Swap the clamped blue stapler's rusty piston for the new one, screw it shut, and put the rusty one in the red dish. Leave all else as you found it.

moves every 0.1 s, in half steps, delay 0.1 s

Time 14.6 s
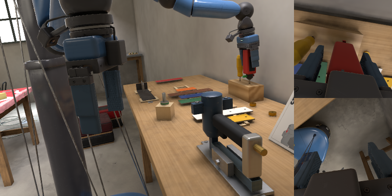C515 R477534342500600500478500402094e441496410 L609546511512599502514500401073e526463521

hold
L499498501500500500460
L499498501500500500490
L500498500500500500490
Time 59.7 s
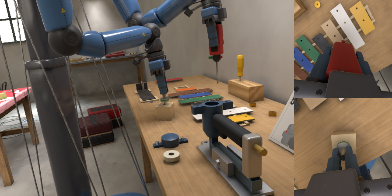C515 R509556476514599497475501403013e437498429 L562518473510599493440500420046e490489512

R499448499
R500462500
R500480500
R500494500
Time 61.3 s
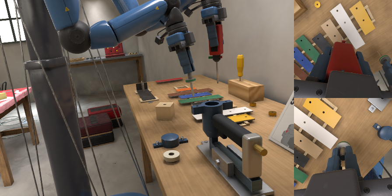C515 R532535446521597485441500419013e445497430 L562518473510599493440500420046e490489512

R556472419494530492500
R552472418493530493500
R546470415494532495500
R538468413497534497500
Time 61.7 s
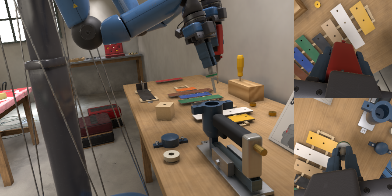C515 R545529427521595476424500435013e455495429 L562518473510599493440500420046e490489512

R522468415500534500500
R504470418503532503500
R475474426510530507500
R450478439517528508500
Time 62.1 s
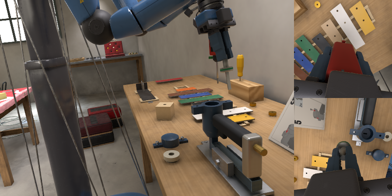C515 R548522409513595473410500457013e464492426 L562518473510599493440500420046e490489512

R441488452519522506500
R444500461516518506500
R463514475510512504500
R482524490506506503500
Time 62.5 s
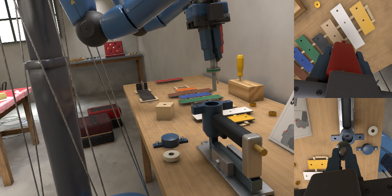C515 R537521398505599484404501472013e461493421 L562517473510599493440500420046e490489512

R494518497
hold
hold
hold
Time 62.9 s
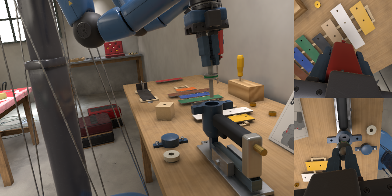C515 R535524398504599486404500473013e459494420 L562518473510599493440500420046e490489512

R497520500
R499544499499500499500
R499550499
R497546500
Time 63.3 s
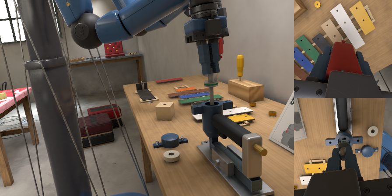C515 R535529397504599485404500473013e458494420 L562518473510599493440500420046e490489512

R500542500
R500540500
R497538500
R497538500
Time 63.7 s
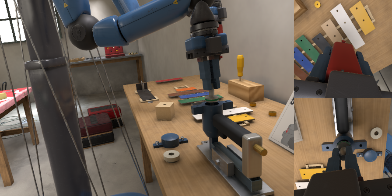C515 R535540397505599485404501473013e455495421 L562518473510599493440500420046e490489512

R500534500
R500528500
R499516501
hold
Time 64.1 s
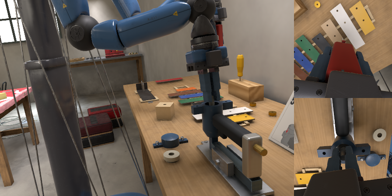C515 R535548397505599485404501473013e454495421 L562518473510599493440500420046e490489512

hold
hold
R500498500500498500517
hold
hold
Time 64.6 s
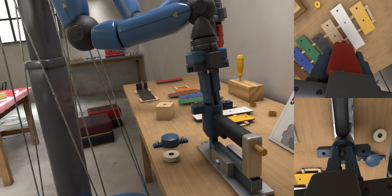C515 R535548397505599485404501473013e454495421 L562518473510599493440500420046e490489512

hold
hold
hold
hold
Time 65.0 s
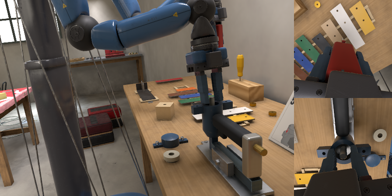C515 R535548397505599485404501473030e454495421 L562518473510599493440500420046e490489512

hold
R497488500
R497464500
R489452501500496500508
R475456504501486501500
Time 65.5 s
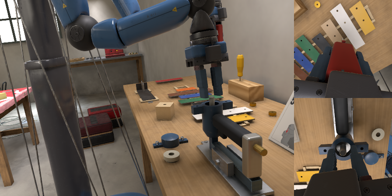C515 R535544397505599485404501473030e454495421 L562518473510599493440500420046e490489512

R456472507501478501520
R444486506503470503500
R444496506504466501524
R451506504503466503500
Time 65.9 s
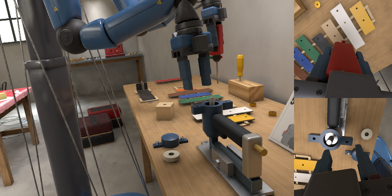C515 R525537399507599488411501454055e446497422 L562518473510599493440500420046e490489512

R459514501503466503504
R467518498503464503500
R476522497503464503500
R479526497502466504500
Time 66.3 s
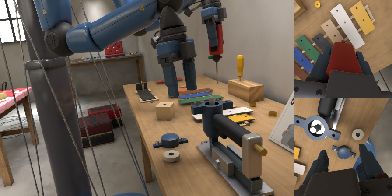C515 R517541399508599493427501432061e437498424 L562518473510599493440500420046e490489512

R478526494502466504503
R481526494503466503500
R485528492501466501500
R487530494500466503500
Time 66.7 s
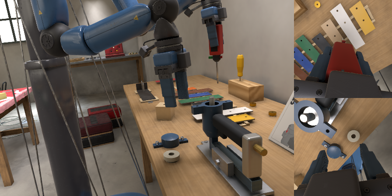C515 R513547397507600497448501415064e434498425 L562518473510599493440500420046e490489512

R487530494502466504500
R488530492502464504500
R488532492500464503500
R487532491499466504500
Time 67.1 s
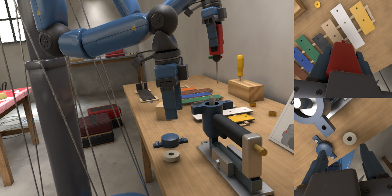C515 R510554396505600499473500404064e433498425 L562518473510599493440500420046e490489512

R487532491499466504500
R487534491500466503500
R488538492500466503500
R488540492499468504500
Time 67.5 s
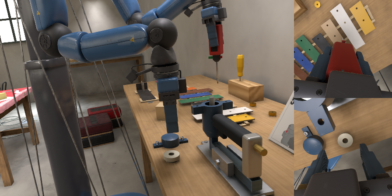C515 R507562394502600500499500400064e433498425 L562518473510599493440500420046e490489512

R490540493500476503500
R494538497500486500500
R499528499500492500500
hold
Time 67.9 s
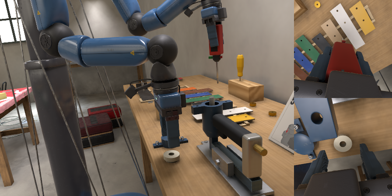C515 R506570393500600500515500401064e433498425 L562518473510599493440500420046e490489512

hold
R497498500
hold
R500512500
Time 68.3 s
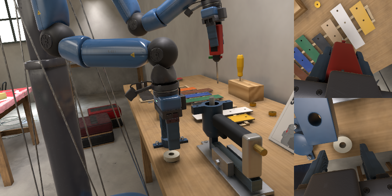C515 R505571392500600500516500401064e434498425 L562518473510599493440500420046e490489512

R500536500
R501546501
R501544501
R500530500
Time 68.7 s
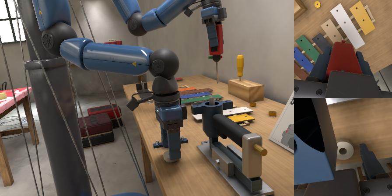C515 R506579393500600500516500401064e435498424 L562518473510599493440500420046e490489512

R499512501
hold
hold
R499498499499502499460
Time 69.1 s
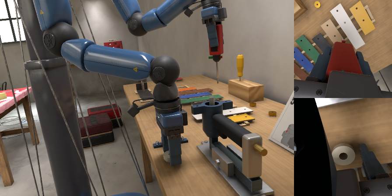C515 R506582393500600500516500401064e436498424 L562518473510599493440500420046e490489512

R499500499499502499460
R500500500500500500460
hold
hold
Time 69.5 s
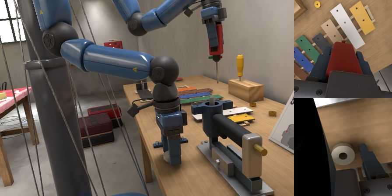C515 R506582393500600500516500401062e436498424 L562518473510599493440500420046e490489512

R500500500500500500460
R500498500500500500460
R500498500500500500490
R500500500500500500490
R500500500500500500490
hold
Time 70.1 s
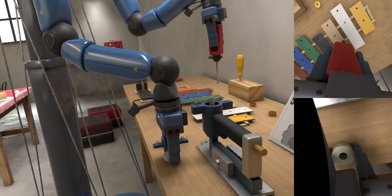C515 R506582393500600500516500401042e436498424 L562518473510599493440500420046e490489512

hold
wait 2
R499472501
R500444500
R504422501
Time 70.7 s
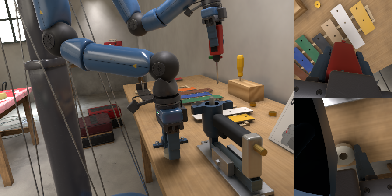C515 R506578393501600500516500401042e436498424 L562518473510599493440500420046e490489512

R511404502
R517398505
R522398506
R530400505
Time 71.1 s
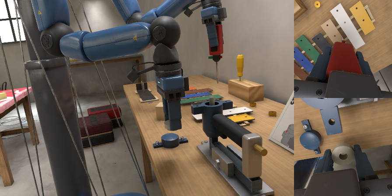C515 R509557393501600500516499401042e434498425 L562518473510599493440500420046e490489512

R541406508
R561424509
R577444513
R584470514
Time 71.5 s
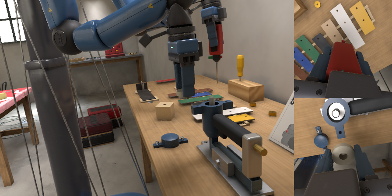C515 R518540395500600500516499401042e444497421 L562517473510599493440500420046e490489512

R579496514
R551518508
R523528504
R504518501
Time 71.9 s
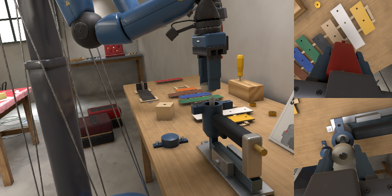C515 R535539398499600500516500401042e458494418 L562518473510599493440500420046e490489512

hold
hold
hold
R500514500
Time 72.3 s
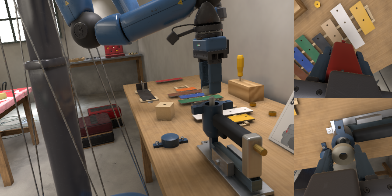C515 R535540398500600500516500401042e458494418 L562517473510599493440500420046e490489512

R500528500
R500528500
R500522500
R497518500
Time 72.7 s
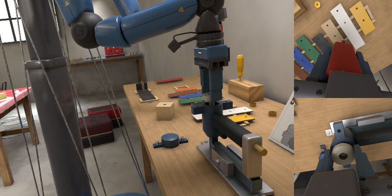C515 R535545398500600500516500401042e458494418 L562518473510599493440500420046e490489512

R497516500
R500510500
hold
hold
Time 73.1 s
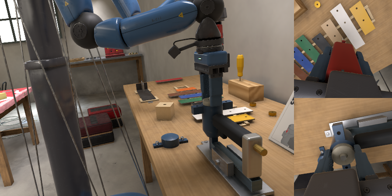C515 R535549398500600500516500401042e458494418 L562518473510599493440500420046e490489512

hold
R499500501500500500522
hold
hold
hold
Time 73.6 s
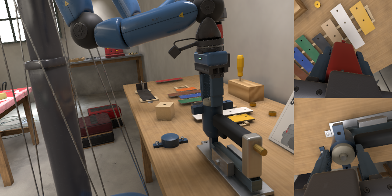C515 R535549398500600500516500401058e458494418 L562518473510599493440500420046e490489512

hold
hold
R499486499
R499462499
R488452505500500500503
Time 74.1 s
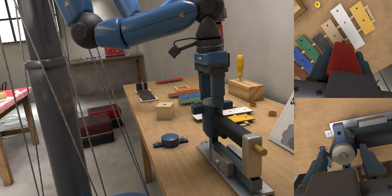C515 R535548398500600500516500401064e458494418 L562518473510599493440500420046e490489512

R465456515
R439474526500500500509
R420496536
R417524539500500500506
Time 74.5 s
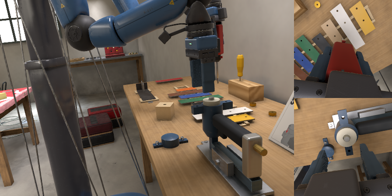C515 R528539401500600500516500401069e451496420 L562518473510599493440500420046e490489512

R430552539
R447574538
R462588536
R473590533
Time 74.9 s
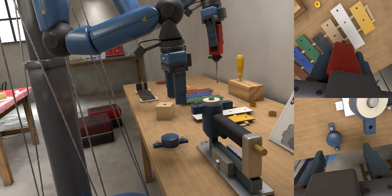C515 R512549409501600499516499401075e434498425 L562517473510599493440500420046e490489512

R477586528
R483572519
R489552509
R496532504
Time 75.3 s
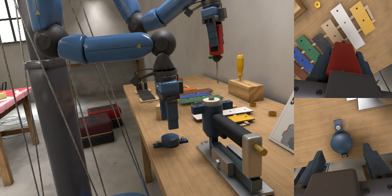C515 R507568415500600499516499401075e429498426 L562518473510599493440500420046e490489512

hold
hold
hold
hold
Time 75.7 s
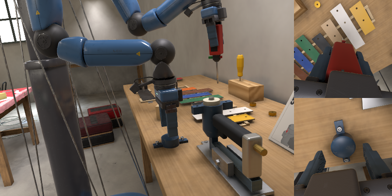C515 R507573416500600500516500401075e429498426 L562518473510599493440500420046e490489512

R499522499
R500544500
R500546500501498501500
R500538500
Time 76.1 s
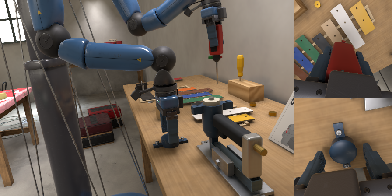C515 R507579416500600500516500401075e430498426 L562517473510599493440500420046e490489512

R500522500500500500500
hold
hold
R500498500500500500460
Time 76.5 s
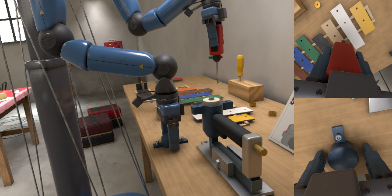C515 R507583416500600500516500401075e432498425 L562518473510599493440500420046e490489512

R500498500500500500460
R500500500500500500460
hold
hold
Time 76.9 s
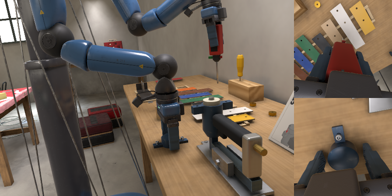C515 R507583416500600500517500401068e432498425 L562518473510599493440500420046e490489512

R499498499500500500460
R497498500500500500490
R499498501500500500490
R500498500500500500490
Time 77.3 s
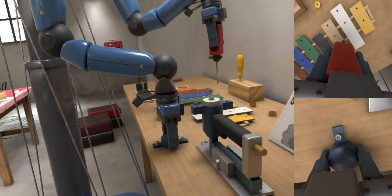C515 R507583416499600500517500401053e432498425 L562518473510599493440500420046e490489512

hold
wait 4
R501498501
R503498503
R500496503
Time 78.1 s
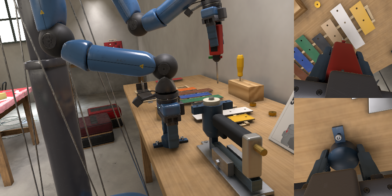C515 R507583416499600500516500401053e433498425 L562518473510599493440500420046e490489512

R496496502
R496492499
R497484500
R499466501
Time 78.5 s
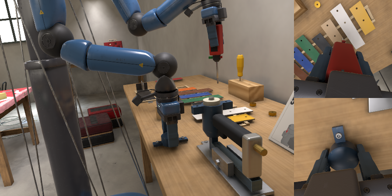C515 R507582416500600500517500401053e432498425 L562518473510599493440500420046e490489512

R501442499
R507420490
R515406481
R520400475
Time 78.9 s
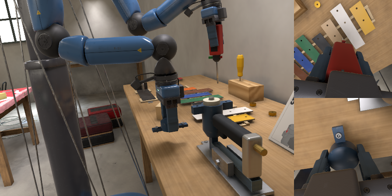C515 R508567415500600500516500401053e430498426 L562518473510599493440500420046e490489512

R525400472
R531404469
R539410465
R556422462
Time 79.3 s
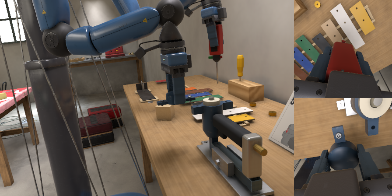C515 R514545408500600500516500401053e436498425 L562518473510599493440500420046e490489512

R570440461
R579470463
R576500469
R550520480499500499500
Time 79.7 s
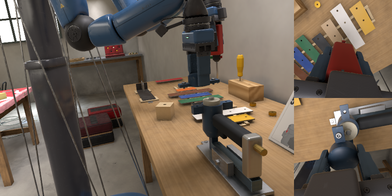C515 R530536400499600500517501401053e453495420 L562518473510599493440500420046e490489512

R522528490
R505520497
R499506501
hold
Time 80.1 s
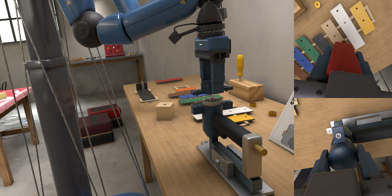C515 R536540397499600500517500401053e459494418 L562518473510599493440500420046e490489512

hold
hold
R500514500
R499526499
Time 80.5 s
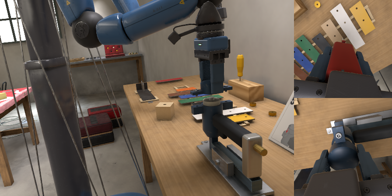C515 R535541398500600500517500401053e459494418 L562518473510599493440500420046e490489512

R497526500
R497518500
R499508501
R500500500
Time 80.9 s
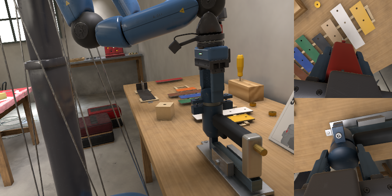C515 R535546398500600500517500401053e458494418 L562518473510599493440500420046e490489512

hold
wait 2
R500504500500500500509
R500508500
R499508501
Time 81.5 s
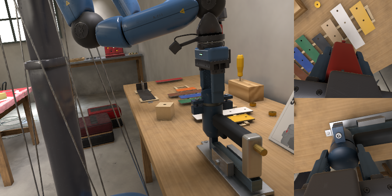C515 R535547397500600500517500401053e459494418 L562518473510599493440500420046e490489512

R499506501
R499504501
hold
hold
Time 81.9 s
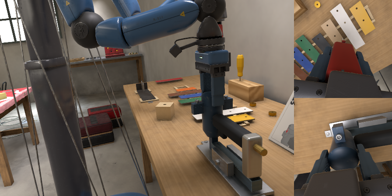C515 R535548398500600500517500401054e459494418 L562518473510599493440500420046e490489512

R500502500500500500522
hold
hold
hold
